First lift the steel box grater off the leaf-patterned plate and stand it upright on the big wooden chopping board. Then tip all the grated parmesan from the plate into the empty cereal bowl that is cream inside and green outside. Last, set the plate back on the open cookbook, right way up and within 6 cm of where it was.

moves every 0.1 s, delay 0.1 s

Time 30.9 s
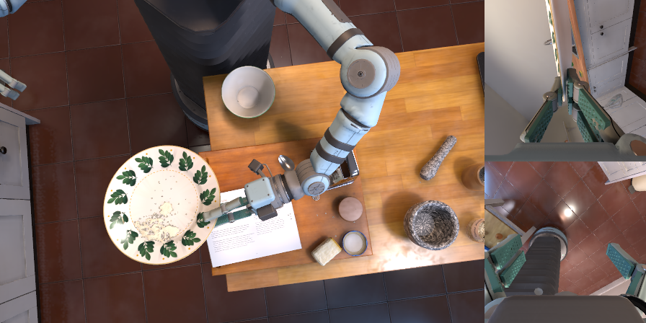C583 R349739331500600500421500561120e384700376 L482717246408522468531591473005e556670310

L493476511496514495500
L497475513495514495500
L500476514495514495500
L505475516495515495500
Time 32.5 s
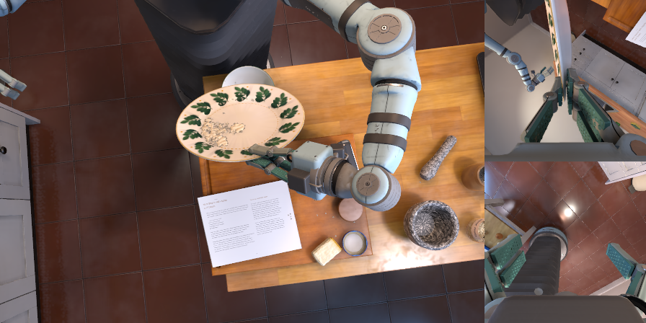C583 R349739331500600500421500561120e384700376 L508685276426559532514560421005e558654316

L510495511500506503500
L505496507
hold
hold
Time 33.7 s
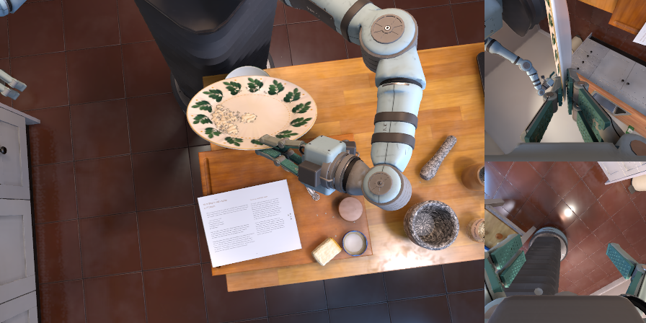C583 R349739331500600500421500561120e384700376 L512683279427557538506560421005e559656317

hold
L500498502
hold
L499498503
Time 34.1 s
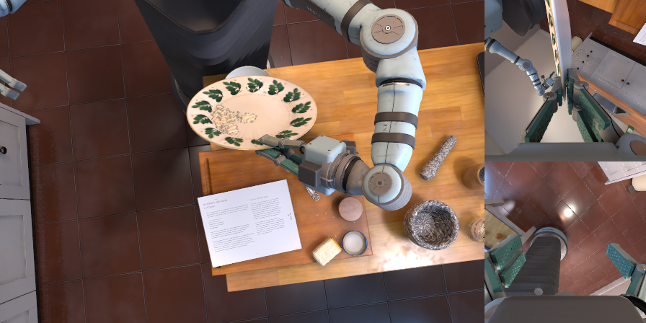C583 R349739331500600500421500561120e384700376 L512683279427557538506561421005e559656317

hold
L500498503502500501500
hold
L500499502
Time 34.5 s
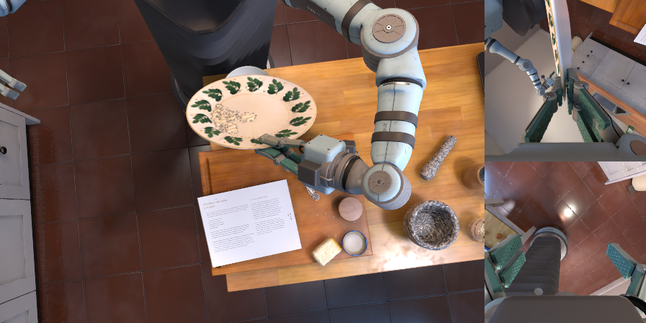C583 R349739331500600500421500561120e384700376 L512683279427557538506561421005e560656317

hold
hold
hold
hold
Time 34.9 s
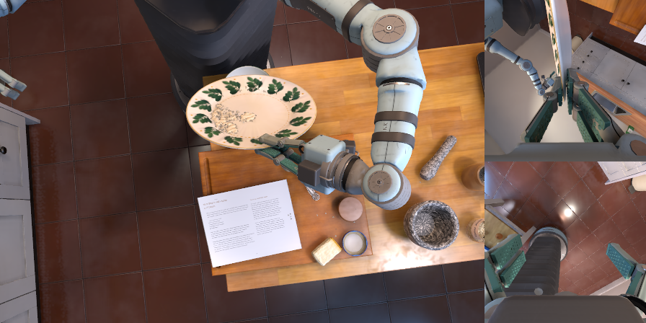C583 R349739331500600500421500561120e384700376 L512683279427557538506561421005e560657317

hold
hold
R500500501 L500499502
R500504501e500505500 L500503502e501505501
R500511501e500511500 L500509502e501511501
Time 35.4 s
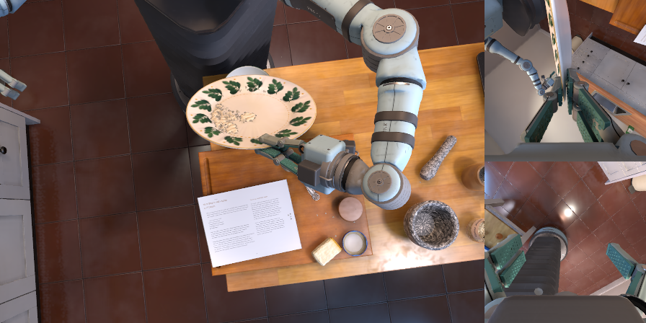C583 R349739331500600500421500561120e384700376 L512684279427557538506561421005e560657317

R500518501e500518500 L500516502e501518501
R500524501e500522500 L500522502e501523500
R500524500e500523500 L500523501e501524500
R500521500e500521500 L500520501e500522500
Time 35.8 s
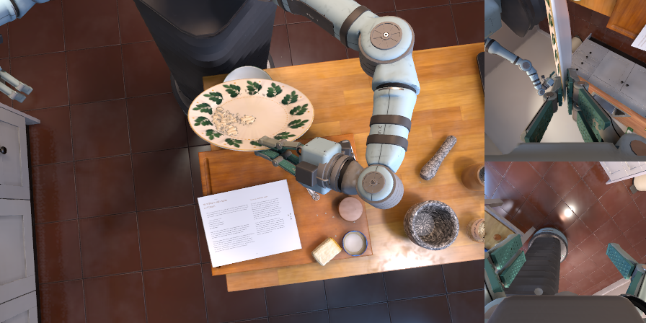C583 R349748331500600500421500561120e384709377 L512693279427557538506561421005e561666317

R500519501e500521500 L500518502e500520500
R499518501e500519500 L500516502e500519501
R499519502e499519500 L500516502e500519500
R500517501e500519500 L500516502e500518500
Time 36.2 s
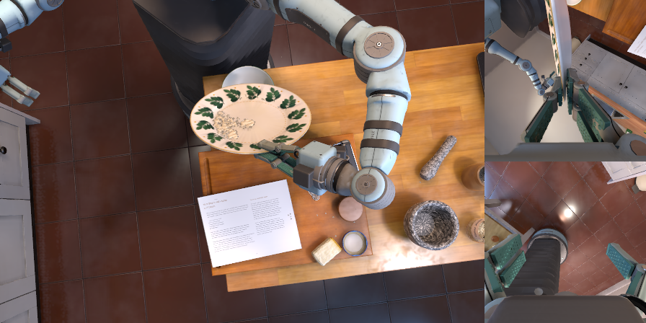C583 R349756331500600500421500561120e384715377 L512700279427557538506561421005e561672317

R500517501e500518500 L500516502e500518500
R500517501e500518500 L500516502e500518500
R500518501e500518500 L500516501e500518500
R500517501e500518500 L500516502e500518500
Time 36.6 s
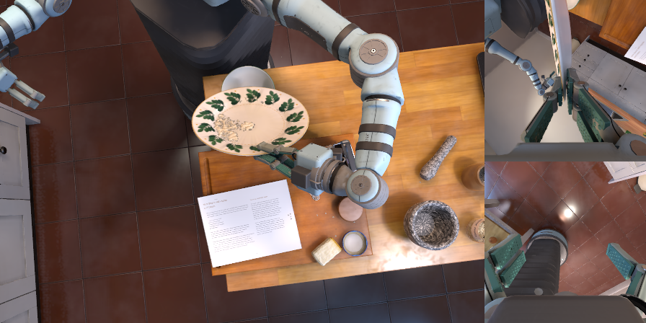C583 R349764331500600500421500561120e384724377 L512709279427557538506561421005e561681317

R500516501e500517499 L500515502e499517500
R499517501e500518500 L500516502e499518500
R500518501e500519500 L500517501e500519500
R500516500e500517499 L500514501e499517500
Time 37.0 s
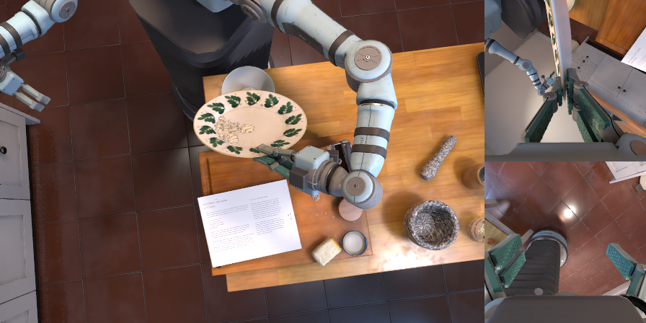C583 R349771331500600500421500561120e384730377 L512715279427557538506561421005e561687317

R500510500e499513499 L500508502e498512501
L500502502
hold
hold
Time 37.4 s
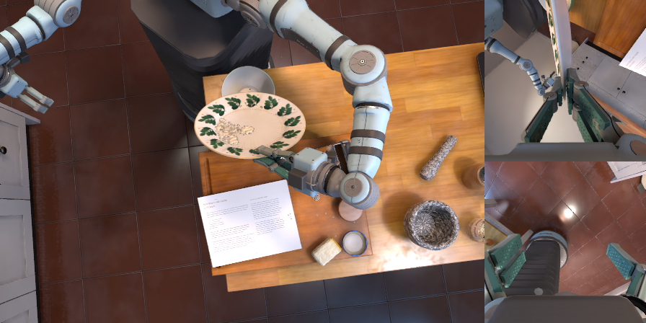C583 R349774331500600500421500561120e384735376 L512718279427557538506561421005e560692317

hold
hold
L501498503500502500500
L501497505498504499500
L501494508495506498500
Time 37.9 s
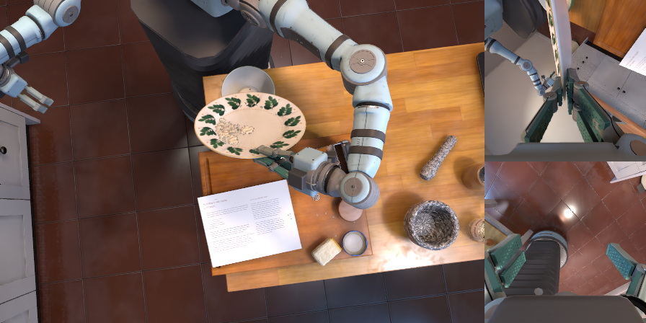C583 R349774331500600500421500561120e384735376 L512718280427557538505560420005e560691317

L500492512493508498500
L499491514492509499500
L499491515492508499500
L499491514493507499500
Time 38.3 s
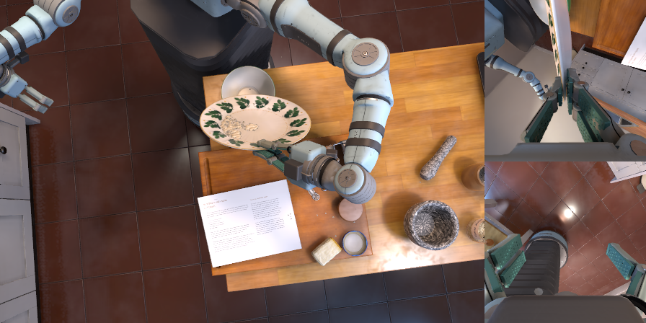C583 R349774331500600500421500561120e384735376 L512716283434565538499550414005e560688320

L498491514494506499500
L497491514494505500500
L496490515494504500500
L496490516494503500500
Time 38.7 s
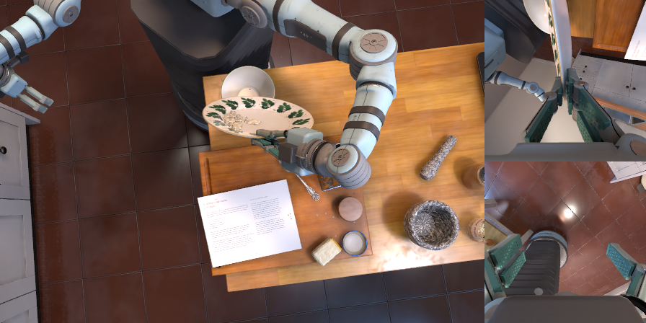C583 R349774331500600500421500561120e384735376 L511713289440572535493539408005e563688323

L497491516494503500500
L498492516494504500500
L498492516494504500500
L498492516494503500500
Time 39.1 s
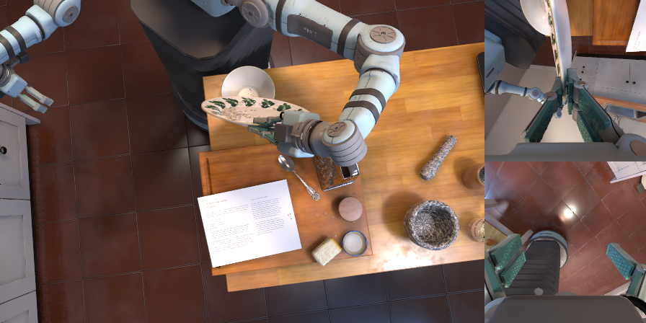C583 R349774331500600500421500561120e384735376 L509710295442576529489528405005e567690327

L498493516494503500500
L499493517494503500500
L499494518494503500500
L499494518493503500500
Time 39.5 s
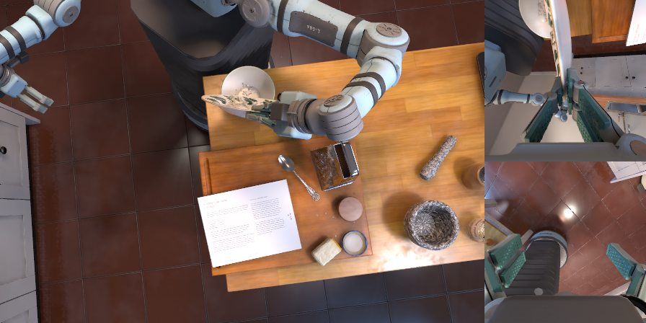C583 R349774331500600500421500561120e384735376 L508707301445580522485517403005e570693329

L500494518493503500500
L500494519493503500500
L499495521492503501500
L499494524490503501500
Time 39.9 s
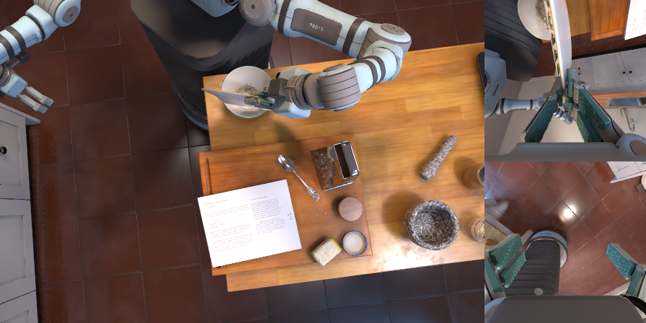C583 R349774331500600500421500561120e384735376 L507705308446583514482505402005e572696331

L499493526489503501500
L501494529488503501500
L501495532488503501500
L502497532488503501500
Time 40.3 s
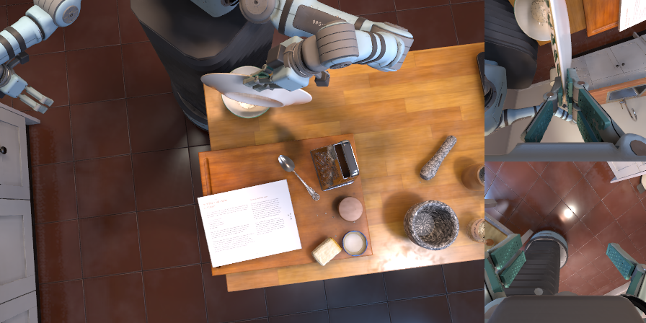C583 R349774331500600500421500561120e384735376 L507703318446584500480487403005e575700333

L502498531488503501500
L503498530488503501500
L503499528489503501500
L503500522492502501500
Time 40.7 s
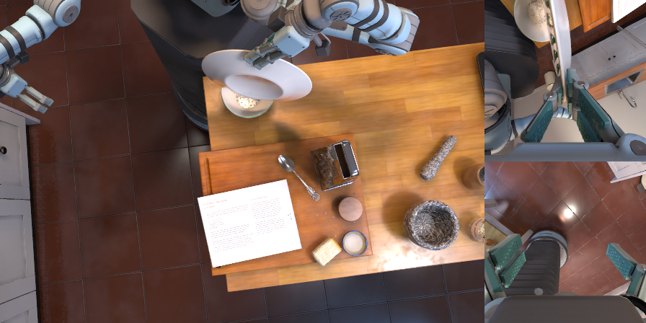C583 R349774331500600500421500561120e384735376 L507703331445582486477469408005e579700344

L502500514495502501500
L501499507
hold
hold
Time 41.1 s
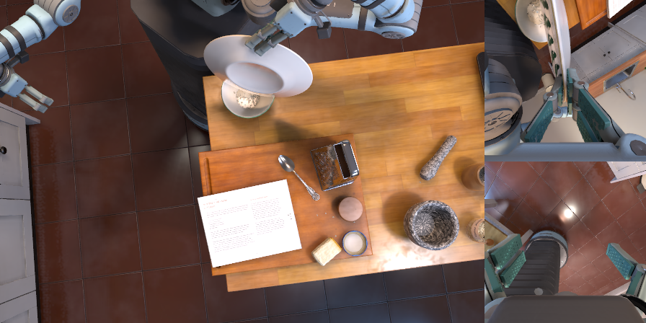C583 R349774332500600500421500561120e384735376 L508703337444580480475460412005e582701352

L500499500499500500500
L500499501498500500500
hold
L500498501498500500500
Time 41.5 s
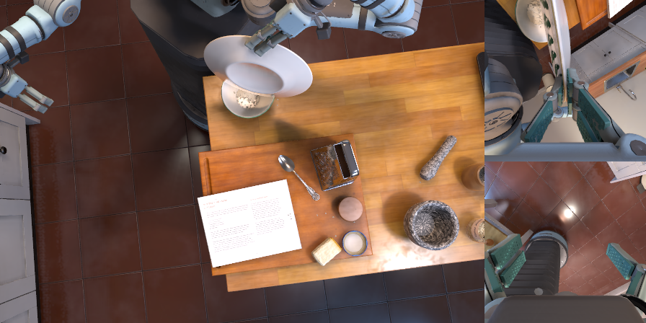C583 R349774331500600500421500561120e384735376 L508703337444580480475460412005e582700352

hold
hold
hold
hold
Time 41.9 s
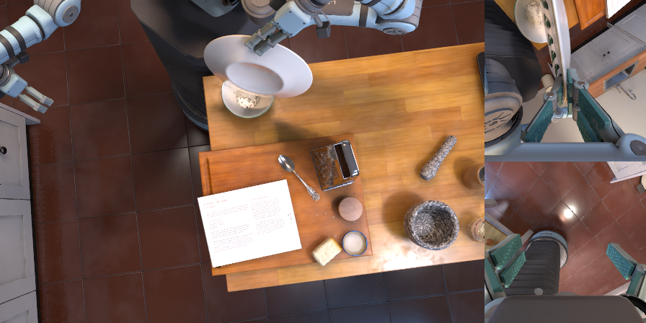C583 R349774331500600500421500561120e384735376 L508703337444580479475459412005e582700353

L501498500
L501498499
hold
hold
L501499501
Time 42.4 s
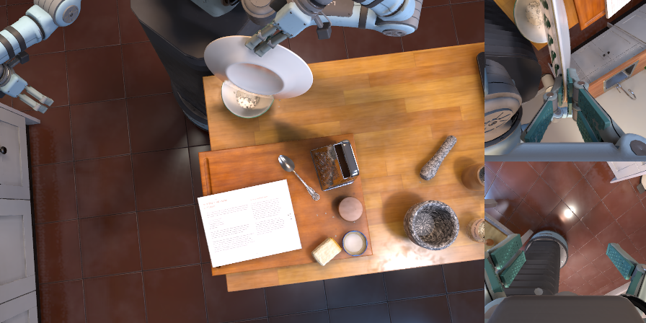C583 R349774331500600500421500561120e384735376 L508703337444580479475460412005e582700353

hold
R500498501 L500497501499500500500
R500493501e500494500 L500492501e501491506
R500486501e500487500 L500485501e500486503
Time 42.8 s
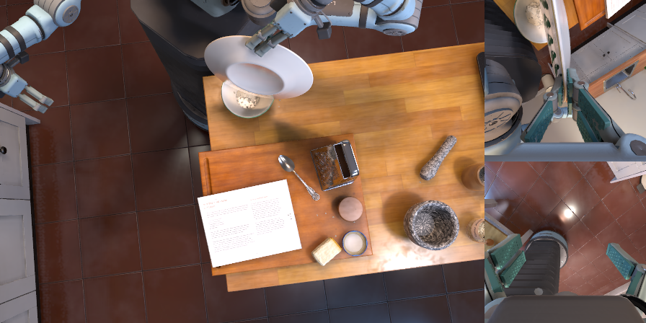C583 R349774331500600500421500561120e384735376 L508703337444580479475459412005e582700353

R499480500e500479500 L500478501e500480501
R500475500e500475500 L500473501e500473507
R500472501e500474500 L500470501e500469512
R500473501e500475500 L500472501e500471509
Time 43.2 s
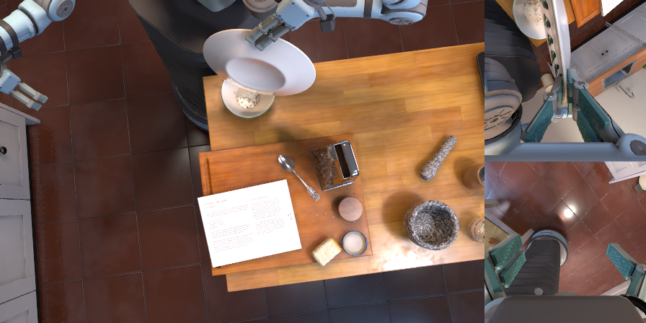C583 R349764331500600500421500561120e384727376 L508694337444580479475459412005e582691355

R500476501e500477500 L500475501e500476503
R500478501e500478500 L500477501e500479500
R500480500e500479500 L500478501e500479500
R500480500e500479500 L500478501e500479500
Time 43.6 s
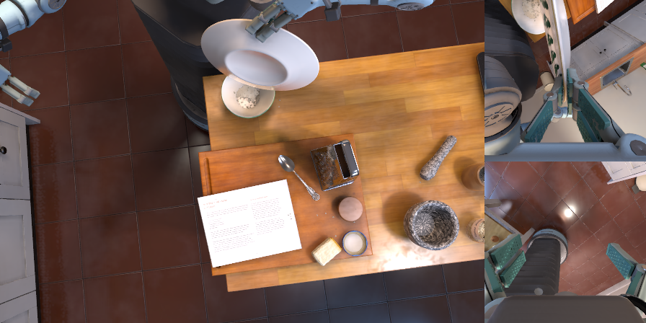C583 R349753331500600500421500561120e384715376 L508682337444580479475459412005e582679357

R500478501e500478500 L500477501e500478500
R500478501e500478500 L500477501e500478499
R499478501e500477500 L500476501e500477501
R500480501e500479500 L500477501e500478500
